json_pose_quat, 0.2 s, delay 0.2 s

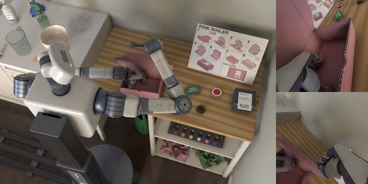R 499 -283 1114, 1 0 -100, 99 14 1, 0, tips 13 42 124, 22 49 125, 4 53 124, -13 51 122, -28 53 109. L 469 -184 817, 1 0 -100, -73 69 -1, 72, tips 15 -3 124, 21 -91 126, 4 -91 125, -13 -91 121, -28 -93 108. Base. Camera -503 -559 2399, 49 19 -85, 26 -96 -7
{"right": {"position": [0.499, -0.283, 1.114], "rotation": [0.002, 0.657, 0.754, 0.003], "gripper": 0.000, "thumb": [0.013, 0.042, 0.124], "index": [0.022, 0.049, 0.125], "middle": [0.004, 0.053, 0.124], "ring": [-0.013, 0.051, 0.122], "little": [-0.028, 0.053, 0.109]}, "left": {"position": [0.469, -0.184, 0.817], "rotation": [0.005, -0.397, 0.918, -0.003], "gripper": 0.072, "thumb": [0.015, -0.003, 0.124], "index": [0.021, -0.091, 0.126], "middle": [0.004, -0.091, 0.125], "ring": [-0.013, -0.091, 0.121], "little": [-0.028, -0.093, 0.108]}, "base": [0.000, 0.000, 0.000]}

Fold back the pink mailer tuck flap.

{"right": {"position": [0.484, -0.286, 1.106], "rotation": [-0.001, 0.656, 0.755, 0.000], "thumb": [0.015, 0.046, 0.123], "index": [0.022, 0.050, 0.126]}, "left": {"position": [0.469, -0.184, 0.804], "rotation": [0.000, -0.397, 0.918, 0.004], "gripper": 0.076, "thumb": [0.018, -0.005, 0.125], "middle": [0.005, -0.101, 0.126]}}
